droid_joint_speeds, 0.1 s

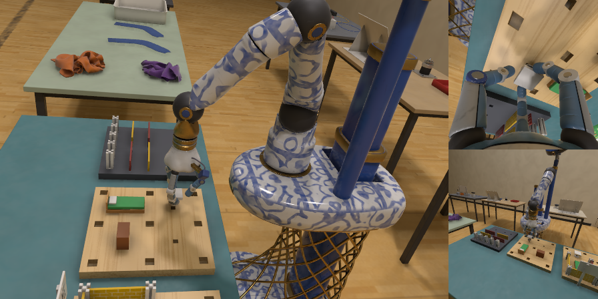R joints -63 28 -51 129 37 38 -15, 390 112 53, 1 0 -100, 100 0 1, 38, tips 0 -25 144, 26 12 146, -25 11 146. Torso joints 498. Base. Camera 497 920 692, -22 -83 -51, -98 17 15

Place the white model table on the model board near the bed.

[0.23, 0.06, 0.17, -0.06, 0.12, 0.10, -0.21, 0.84, 0.000, 0.000, 0.000, 0.000, 0.000, 0.000, 0.000, 0.000, 0.000, 0.000, 0.000, 0.000, 0.00]
